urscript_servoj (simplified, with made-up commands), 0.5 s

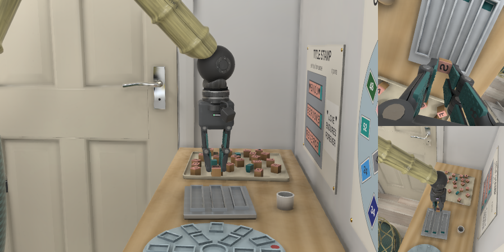R joints 158 -11 0 114 15 -45 109, 654 -154 877, 0 0 -100, -90 43 0, 21. Torso joints 419. Camera 148 -1005 1150, 45 87 -18, 89 -46 -1
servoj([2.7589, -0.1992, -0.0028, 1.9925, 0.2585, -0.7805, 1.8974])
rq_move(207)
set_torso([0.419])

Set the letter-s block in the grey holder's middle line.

servoj([2.7594, -0.2006, -0.0048, 1.9965, 0.2614, -0.7786, 1.9269])
rq_move(215)
